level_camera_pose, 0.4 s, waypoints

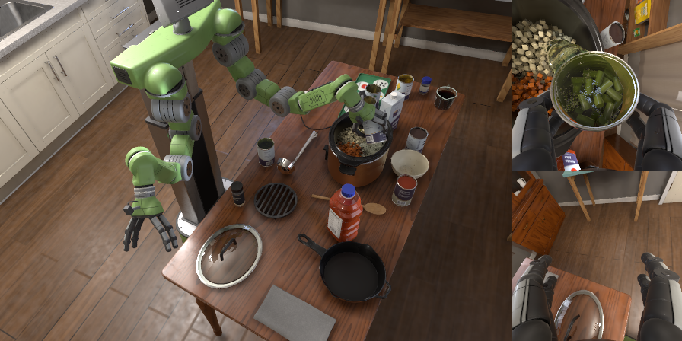R -397 993 587, 4 70 -72, -95 24 18, 126, tips 18 -74 147, 18 74 147, -18 74 147, -18 -74 147. L 373 1042 1085, 55 84 4, 80 -50 -34, 59, tips 19 36 146, 18 -39 146, -18 -42 146, -18 39 146. Base. Camera 1296, -6 75 66, 100 8 0
R401748397504570428405524518126t500500500i500500500m500500500r500500500 L593760521555584504580450466059t500500500i500500500m500500500r500500500 B500500500

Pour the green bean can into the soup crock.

L599761519563577492577437498044t500483496i500527494m500527495r500475495
